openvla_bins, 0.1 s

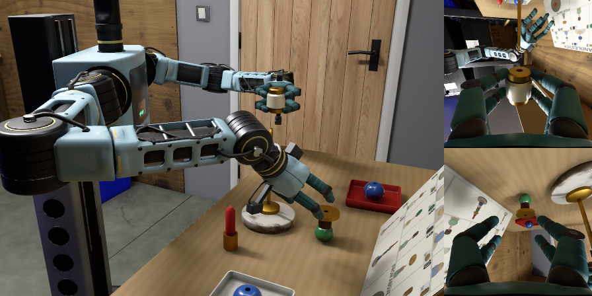R 166 97 763, 58 51 63, -59 -27 76, 59, tips 19 -38 131, 19 38 131, -19 38 131, -19 -38 131. L 129 -110 951, -22 34 -91, 98 7 -21, 30, tips 19 25 130, 19 -21 130, -19 -26 130, -19 27 130. Base. Camera 495, -1 -94 -35

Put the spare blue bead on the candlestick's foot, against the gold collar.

115 138 116 128 128 128 136 128 128 128 128 128 128 128 128 128 128 128 128 128 128 128 128 128 128 34 128 128 128 128 128 128 128 128 128 128 128 128 128 128 128
